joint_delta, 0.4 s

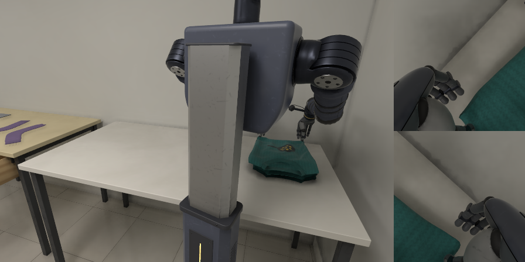R joints 53 3 -30 37 28 -60 -6, 706 -128 87, -16 -6 -99, 93 34 -17, 46, tips 15 16 124, 21 78 125, 4 78 125, -13 78 122, -28 80 110. L joints 53 14 -64 64 31 -69 52, 642 76 86, -17 -1 -98, -98 -7 17, 47, tips 15 -16 124, 21 -78 125, 4 -78 125, -13 -78 122, -27 -80 109. Torso joints 816. Base. Camera -588 -246 539, 80 50 -34, 54 -84 1

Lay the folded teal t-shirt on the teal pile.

R466532506623495455530511t500494500i500506500m500506500r500506500l500506500 L500533508583482466525510t500506500i500494500m500494500r500494500l500495500 B500500500
